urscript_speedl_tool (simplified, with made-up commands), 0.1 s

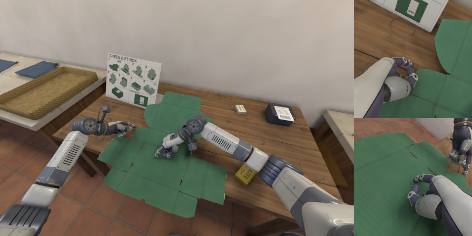R -32 600 345, -4 99 -14, -100 -3 4, 0, tips 33 78 94, 29 117 118, 6 40 64, -10 37 59, -22 38 55. L -235 564 450, 74 66 -9, 20 -35 -92, 0, tips 32 -78 94, 28 -110 121, 6 -41 64, -10 -37 59, -22 -37 55. Base. Head -7 45. Camera 602, 0 70 71, 100 0 0

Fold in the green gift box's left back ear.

right: speedl(in_tool([0.000, 0.000, 0.000, 0.00, 0.00, 0.00]), a=5)
right: rq_move(255)
right: set_thumb([0.000, 0.000, 0.000])
right: set_index([0.003, -0.021, 0.002])
right: set_middle([0.000, 0.000, 0.000])
right: set_ring([0.000, 0.000, 0.000])
right: set_little([0.000, 0.000, 0.000])
left: speedl(in_tool([-0.029, 0.013, -0.016, -0.59, 0.26, -0.16]), a=5)
left: rq_move(255)
left: set_thumb([0.000, 0.000, 0.000])
left: set_index([0.000, 0.000, 0.000])
left: set_middle([0.000, 0.000, 0.000])
left: set_ring([0.000, 0.000, 0.000])
left: set_little([0.000, 0.000, 0.000])
set_base([0.000, 0.000, 0.00])
set_head([0.00, 0.00])
